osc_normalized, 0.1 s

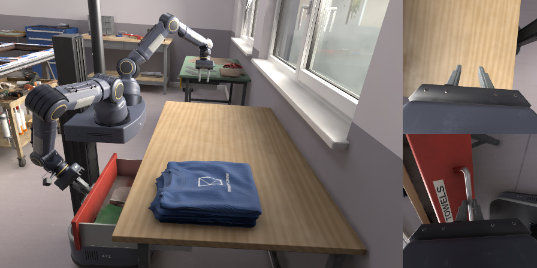R 17 -405 709, 70 -2 -71, -71 1 -70, 12. L 485 396 1012, -1 -42 -91, -100 2 0, 40. Base. Camera 424 -1348 1421, 4 91 -41, 100 -1 7

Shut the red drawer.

[0.061, -0.002, 0.000, 0.000, 0.000, 0.000, 0.89, 0.000, 0.000, 0.000, 0.000, 0.000, 0.000, 0.27, 0.000, 0.000, 0.000]
